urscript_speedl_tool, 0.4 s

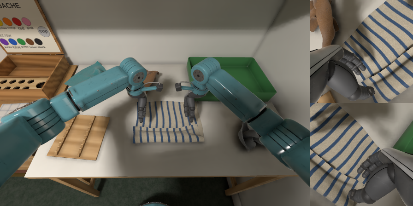R 145 524 344, 1 82 -57, -1 57 82, 42, tips 15 19 124, 21 75 125, 4 75 125. L -54 525 342, 0 82 -57, 1 -57 -82, 41, tips 15 -19 124, 21 -75 126, 4 -75 126. Base. Head 0 52. Camera 596, 0 78 62, 100 0 0

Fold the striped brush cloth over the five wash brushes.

speedl(in_tool([0.034, -0.028, 0.017, -0.34, 0.12, -0.02]), a=5) # right
rq_move(129) # right
set_thumb([-0.001, -0.010, 0.000]) # right
set_index([0.000, 0.005, 0.000]) # right
set_middle([0.000, 0.006, 0.000]) # right
speedl(in_tool([0.028, 0.027, 0.015, 0.33, 0.11, 0.02]), a=5) # left
rq_move(132) # left
set_thumb([-0.001, 0.009, 0.000]) # left
set_index([0.000, -0.008, 0.000]) # left
set_middle([0.000, -0.005, 0.000]) # left
set_base([0.000, 0.000, 0.000])
set_head([0.00, 0.00])
